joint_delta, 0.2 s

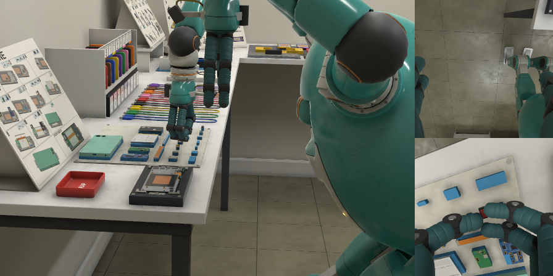R joints 162 49 -139 119 -58 43 172, 439 -114 813, 0 0 -100, 25 97 0, 0, tips 0 -10 130, 12 8 132, -12 4 130. L joints 133 117 -63 122 -55 115 -47, 321 383 1038, 0 0 -100, 0 -100 0, 126, tips 0 75 145, 12 -74 147, -12 -74 147. Torso joints 338. Base. Camera 250 1468 1251, 8 -96 -26, -100 -9 2

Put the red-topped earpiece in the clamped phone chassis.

R503415519452569484498500t500502498i500496498m500500500 L500501500500500499499500 B500500500
